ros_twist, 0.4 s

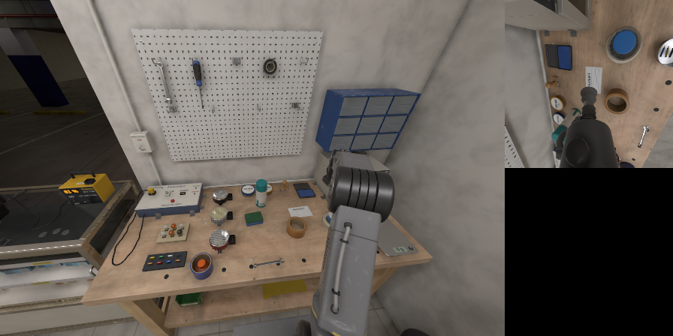R 606 -294 256, 34 -18 -92, -92 -28 -28, 40. Base. Camera 28 142 778, 82 -9 -56, -11 -99 0

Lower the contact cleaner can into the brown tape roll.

twist: {linear: {x: 0.103, y: 0.209, z: 0.006}, angular: {x: -0.20, y: -0.98, z: 0.07}}
gripper: {position: 0.040}
cmd_vel: {linear: {x: 0.000, y: 0.000}, angular: {z: 0.000}}
